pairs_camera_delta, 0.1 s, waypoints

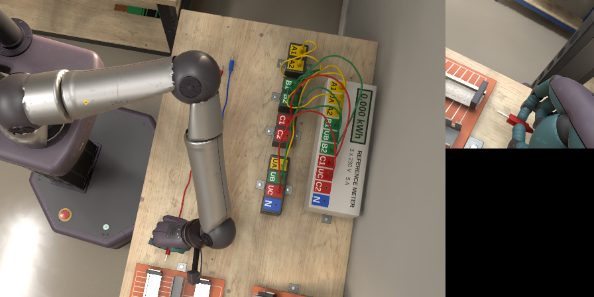R -131 245 1378, -4 39 92, -97 -23 6, 0, tips 19 37 105, 19 56 108, 7 45 63, -10 41 57, -22 41 52. Base. Camera 1435, -2 -20 -98

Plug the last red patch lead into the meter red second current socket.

position x=+29 y=-20 z=-47 rotation rx=+4.0 ry=+10.8 rz=+5.5 grip=+1 thumb thumb_x=+2 thumb_y=+23 thumb_z=-17 index index_x=+6 index_y=-24 index_z=-20 middle middle_x=+0 middle_y=+0 middle_z=+0 ring ring_x=-1 ring_y=+1 ring_z=-1 little little_x=+0 little_y=+0 little_z=+0 | base forward=+0 left=+0 turn_left=+0.0
